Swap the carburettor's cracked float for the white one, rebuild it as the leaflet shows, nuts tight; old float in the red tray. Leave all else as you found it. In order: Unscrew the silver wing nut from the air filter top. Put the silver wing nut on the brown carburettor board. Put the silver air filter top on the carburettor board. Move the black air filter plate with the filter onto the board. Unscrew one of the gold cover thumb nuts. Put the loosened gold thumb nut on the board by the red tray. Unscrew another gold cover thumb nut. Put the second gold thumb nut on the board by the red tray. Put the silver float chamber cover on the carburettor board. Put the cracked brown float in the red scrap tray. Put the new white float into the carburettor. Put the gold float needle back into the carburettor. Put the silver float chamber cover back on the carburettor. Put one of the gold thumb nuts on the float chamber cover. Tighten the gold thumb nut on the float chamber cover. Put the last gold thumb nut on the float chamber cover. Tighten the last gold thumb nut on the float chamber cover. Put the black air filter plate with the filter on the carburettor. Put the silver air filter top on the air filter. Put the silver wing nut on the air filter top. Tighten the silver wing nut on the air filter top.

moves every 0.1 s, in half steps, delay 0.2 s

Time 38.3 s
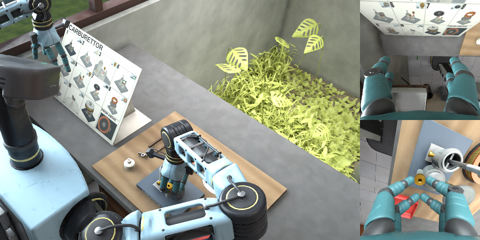C543 R502737427500600500555500583022t519481631i519519631m481509627r481491627e534666359 L399694520500600500572500431112t519566631i519434631m481434631r481566631e337659480

R480500487500646500500e497488505
R478500492500648500500t500505500i500498501m500504504r500496504e497486507
R475500496500648500500e496488513
R476498502502640500500t500505500i500496500r500498503e495488517
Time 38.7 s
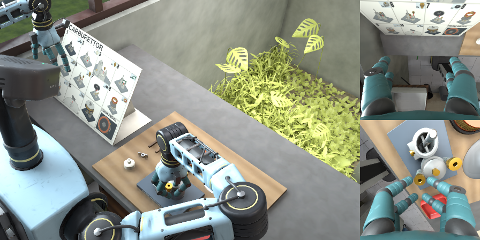C543 R498737425500600500600500500022t519481631i519520631m481513629r481487629e533664359 L399694520500600500572500431112t519566631i519434631m481434631r481566631e337659480

R484500503502604500500t499500500i500495500
R494500501500552500500t500504499i500495499m500497499r500503499
R505500495500476502500t500508497i500488496m500489496r500510496
R513500492500412502500t500514494i500482492m500483492r500517492
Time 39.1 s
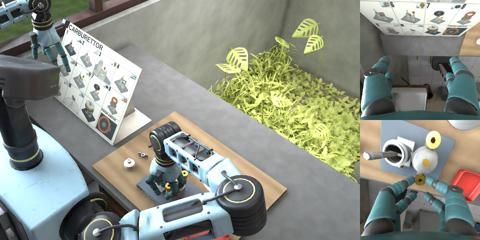C543 R495737425501600500585500448019t518483631i519518631m481515631r481486630e533663361 L399694520500600500572500431112t519566631i519434631m481434631r481566631e337659480

R521500492500372500500m500485493e505510483
R524498496500356500500t500514495i500481492m500489495e502506489
R525498502500354500500t500513495m500490496r500509496e503504491
R523498506500352500500e502508498
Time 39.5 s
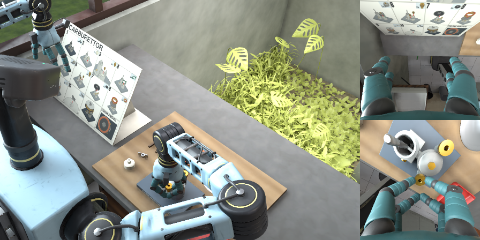C543 R498737425500600500598500519015t519484631i519516631m481506627r481494627e533664359 L399694520500600500572500431112t519566631i519434631m481434631r481566631e337659480

R520498511500352500500e502510502
R516498513500360500500t500510497i500486495m500493497r500507497e501510508
R510498512500396500500t500503499i500495499m500498499r500503499e501506508
R505498505502448500500t500499500i500501500m500501500r500499500
